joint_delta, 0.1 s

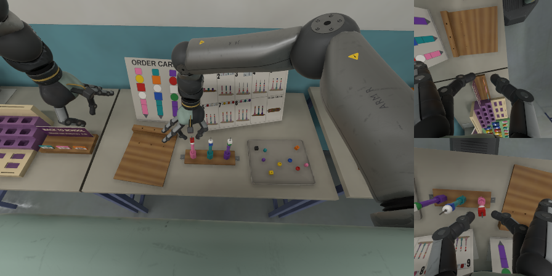R joints 94 -4 -112 75 -69 21 71, 483 76 181, -19 4 -98, -14 99 7, 30, tips 0 -25 145, 23 99 132, 0 23 146, -23 102 129. L joints 131 65 -127 117 -84 15 120, 447 377 333, 0 -1 -100, -95 30 0, 27, tips 0 23 144, 23 -100 131, 0 -22 146, -23 -102 129. Torso joints 853. Base. Head 2 59. Camera 124 5 764, 52 2 -86, 4 -100 0

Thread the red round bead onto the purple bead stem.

R531523526534473515511501t500499500i500503497m500500500r500500500 L500500500501500500501501t500500500i500498498r500500500 B500500500
